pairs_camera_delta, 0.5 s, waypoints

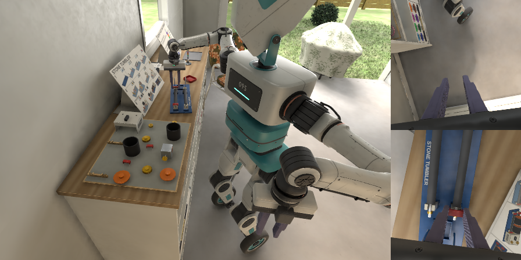R -127 -282 1397, -1 77 64, -100 3 -6, 31. L 192 268 580, -2 77 64, 99 12 -11, 32. Base. Camera 750, 2 -77 -64

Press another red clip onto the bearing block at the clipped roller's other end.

R: position x=+0 y=+9 z=+7 rotation rx=+0.0 ry=-0.1 rz=+0.0 grip=-10 | L: position x=+0 y=+0 z=+0 | base forward=+0 left=+0 turn_left=+0.0
